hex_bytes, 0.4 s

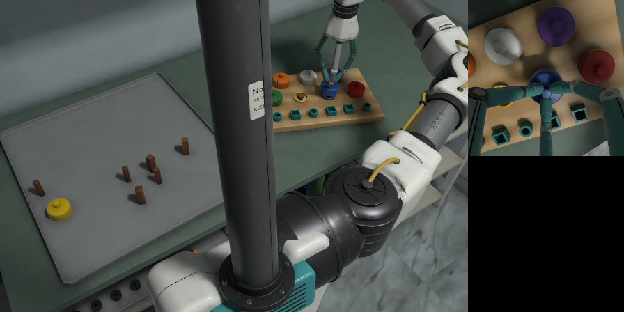R 264 760 973, 0 100 0, 76 0 -65, 8, tips 0 -10 199, 10 6 199, -9 5 199. Base. Camera 836, 0 74 67, 100 0 0

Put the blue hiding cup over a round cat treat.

7F97F9804800800800FFF800800800800800800800800800800800800
